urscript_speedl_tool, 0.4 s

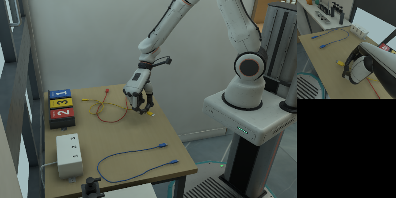R 16 731 1082, 26 95 -17, -68 6 -73, 0, tips 24 58 155, 26 75 157, 9 63 89, -14 59 79, -31 60 72. Base. Camera 773, 2 52 85, 100 -4 0

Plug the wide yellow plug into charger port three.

speedl(in_tool([0.027, 0.132, -0.025, -0.19, -0.01, 1.07]), a=5)
rq_move(255)
set_thumb([0.004, 0.016, -0.009])
set_index([0.004, -0.014, -0.010])
set_middle([0.000, 0.000, 0.000])
set_ring([-0.002, 0.005, 0.000])
set_little([0.000, 0.000, 0.000])
set_base([0.000, 0.000, 0.000])
